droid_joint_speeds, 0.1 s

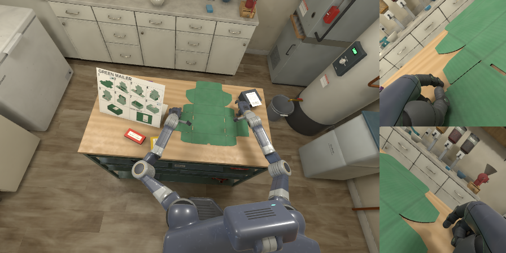R joints 20 69 -63 47 40 -33 19, 792 -150 910, 41 8 -91, 90 16 41, 45, tips 14 6 123, 16 89 123, 6 43 74, -10 40 66, -21 39 60. L joints 42 70 -76 64 52 -48 19, 700 269 876, 17 -2 -98, -98 9 -17, 0, tips 33 -78 94, 29 -111 121, 5 -40 64, -10 -37 59, -22 -38 54. Torso joints 519. Base. Camera 75 251 1972, 45 -6 -89, 4 -100 9

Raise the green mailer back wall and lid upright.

[0.01, -0.02, 0.00, 0.05, -0.05, -0.02, 0.05, 0.50, -0.011, -0.006, 0.001, 0.000, 0.000, 0.000, 0.000, 0.000, 0.000, 0.000, 0.000, 0.000, 0.000, 0.000, 0.000, 0.01, -0.01, 0.00, 0.03, -0.02, -0.01, 0.02, 1.00, 0.000, 0.000, 0.000, -0.010, 0.006, 0.007, 0.000, 0.000, 0.000, 0.000, 0.000, 0.000, 0.000, 0.000, 0.000, 0.000, 0.000, 0.000, 0.00]
